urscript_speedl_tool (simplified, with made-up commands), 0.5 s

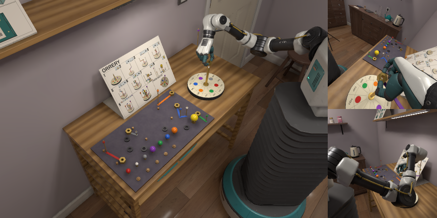R 248 903 1136, 23 96 -18, -59 -1 -81, 13, tips 19 27 107, 19 65 108, 6 45 63, -10 43 56, -22 42 51. Base. Camera 1902, 0 75 67, 100 0 0

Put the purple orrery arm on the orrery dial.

speedl(in_tool([0.000, 0.000, 0.000, 0.00, 0.00, 0.00]), a=5)
rq_move(255)
set_thumb([0.000, 0.000, 0.000])
set_index([0.000, 0.000, 0.000])
set_middle([0.000, 0.000, 0.000])
set_ring([0.000, 0.000, 0.000])
set_little([0.000, 0.000, 0.000])
set_base([-0.035, -0.072, 0.066])
